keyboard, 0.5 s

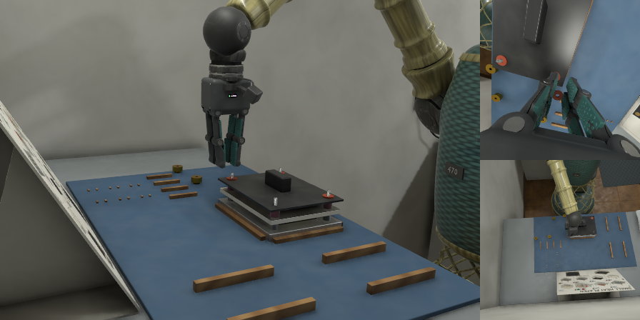R -22 231 948, 1 100 1, -88 1 -47, 19. Base. Camera 342, 1 24 97, 100 -3 0

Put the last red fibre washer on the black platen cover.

> d62 s100 x2
